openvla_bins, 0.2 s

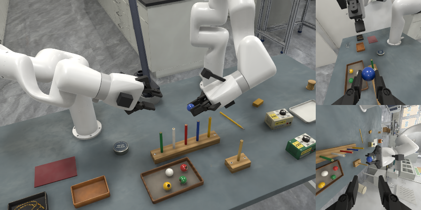R -21 -18 864, 85 21 48, 44 -79 -44, 44. L 132 7 939, -85 51 13, -15 -46 87, 26. Camera 1653, -5 -79 -61

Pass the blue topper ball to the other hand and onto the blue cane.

126 128 127 128 128 128 125 131 125 134 142 109 112 50
